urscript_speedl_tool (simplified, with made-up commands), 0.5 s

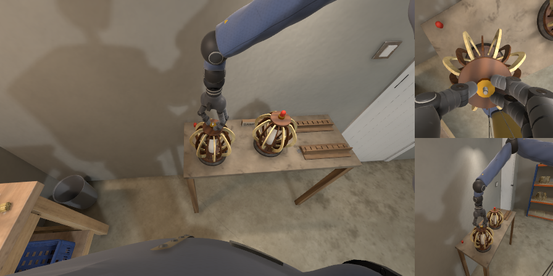R 23 605 541, 0 100 0, 90 0 -43, 20, tips 0 -22 175, 15 20 177, -15 21 177. Base. Head 8 53. Camera 865, 0 80 60, 100 0 0

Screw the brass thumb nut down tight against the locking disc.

speedl(in_tool([0.003, 0.000, 0.002, 0.00, 0.00, 1.26]), a=5)
rq_move(246)
set_thumb([0.000, 0.000, 0.000])
set_index([0.000, 0.000, 0.000])
set_middle([0.000, 0.000, 0.000])
set_base([0.000, 0.000, 0.000])
set_head([0.00, 0.00])
